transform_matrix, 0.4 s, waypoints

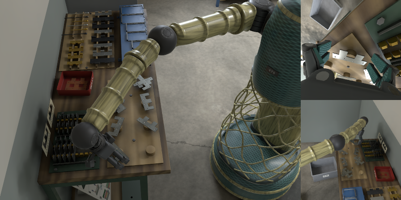R 938 -123 32, -40 -4 -91, 9 -100 0, 106. Camera 1198 470 1038, -40 -54 -74, -80 60 -1
matrix: 0.911 0.087 -0.403 0.938 0.079 -0.996 -0.036 -0.123 -0.405 0.000 -0.914 0.032; gripper: 0.106

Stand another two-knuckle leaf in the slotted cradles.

matrix: 0.912 0.086 -0.402 0.938 0.078 -0.996 -0.035 -0.124 -0.403 0.000 -0.915 0.023
